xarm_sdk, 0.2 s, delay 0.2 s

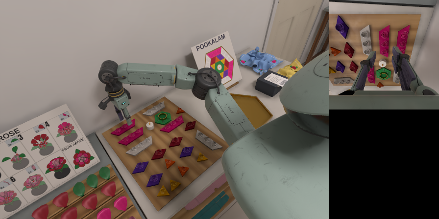R 729 283 145, 0 0 -100, 97 23 0, 42. Base. Camera 66 314 761, 69 -23 -68, -41 -90 -12
arm.set_servo_cartesian([728.6, 283.0, 145.0, -179.9, 0.1, 103.4])
arm.set_gripper_position(298)
base.move(0.0, 0.0, 0.0)

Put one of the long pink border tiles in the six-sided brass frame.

arm.set_servo_cartesian([728.4, 282.9, 96.9, -179.9, 0.1, 103.4])
